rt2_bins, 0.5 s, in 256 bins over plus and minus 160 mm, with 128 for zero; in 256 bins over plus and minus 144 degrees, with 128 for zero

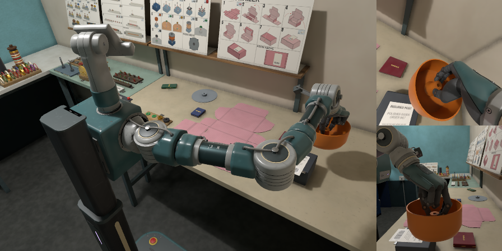R 569 -531 189, 1 0 -100, 97 -24 1, 19, tips 15 29 124, 24 61 125, 6 64 125, -10 42 56, -22 42 51. Base. Camera -326 -654 834, 60 53 -60, 61 -79 -9

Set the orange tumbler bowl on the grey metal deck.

0 128 218 154 128 128 131 244 128 128 128 128 128 128 128 128 128 128 128 128 128 128 128 128 128 128
